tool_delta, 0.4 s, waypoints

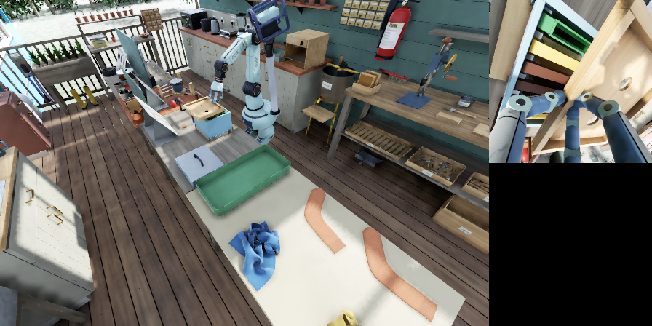R -260 736 1403, -30 92 -24, -75 -38 -54, 6, tips 0 -16 145, 5 7 147, -5 7 146. Base. Camera 984, -3 70 71, 100 5 0

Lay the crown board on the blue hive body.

R478436491500500500515t500522488i474480475m526481476 B500500500
